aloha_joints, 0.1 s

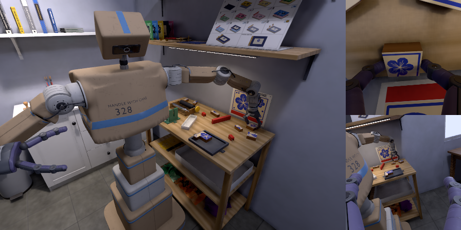R joints -10 57 53 115 -84 60 156, 263 -319 336, 20 98 -7, 95 -21 -24, 126, tips 0 -74 146, 0 74 147. L joints 91 67 -124 45 -58 7 70, 320 751 27, 2 31 -95, -100 8 0, 53, tips 0 35 146, 0 -35 147. Torso joints 504. Base. Camera 758 -299 634, -70 55 -46, 62 79 -1
[1.596, 1.171, -2.168, 0.778, -1.015, 0.119, 1.223, 0.42, 0.000, 0.035, 0.146, 0.000, -0.035, 0.147, -0.170, 0.999, 0.921, 2.004, -1.462, 1.038, 2.719, 1.00, 0.000, -0.074, 0.146, 0.000, 0.074, 0.147, 0.504, 0.000, 0.000, 0.000]

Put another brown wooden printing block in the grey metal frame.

[1.596, 1.172, -2.168, 0.778, -1.015, 0.119, 1.223, 0.27, 0.000, 0.002, 0.134, 0.000, 0.012, 0.126, -0.170, 0.999, 0.922, 2.004, -1.462, 1.039, 2.718, 1.00, 0.000, -0.074, 0.146, 0.000, 0.074, 0.147, 0.504, 0.000, 0.000, 0.000]
